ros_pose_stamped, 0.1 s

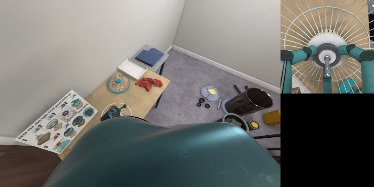R 372 40 130, 0 0 -100, -93 37 0, 50, tips 0 -33 152, 28 16 152, -30 17 152. Base. Camera 89 -29 920, 44 -21 -87, -44 -90 0
pose: {position: {x: 0.3720, y: 0.0399, z: 0.1300}, orientation: {x: -0.560, y: 0.829, z: 0.000, w: 0.000}}
gripper: {position: 0.0498}
thumb: {thumb_x: 0.0000, thumb_y: -0.0325, thumb_z: 0.1521}
index: {index_x: 0.0284, index_y: 0.0164, index_z: 0.1516}
middle: {middle_x: -0.0297, middle_y: 0.0171, middle_z: 0.1518}
base: {forward: 0.0000, left: 0.0000, turn_left: 0.000}

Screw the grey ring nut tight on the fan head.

pose: {position: {x: 0.3721, y: 0.0399, z: 0.1309}, orientation: {x: -0.557, y: 0.831, z: 0.000, w: 0.000}}
gripper: {position: 0.0349}
thumb: {thumb_x: 0.0000, thumb_y: -0.0245, thumb_z: 0.1501}
index: {index_x: 0.0194, index_y: 0.0114, index_z: 0.1486}
middle: {middle_x: -0.0197, middle_y: 0.0112, middle_z: 0.1488}
base: {forward: -0.0003, left: 0.0000, turn_left: 0.000}
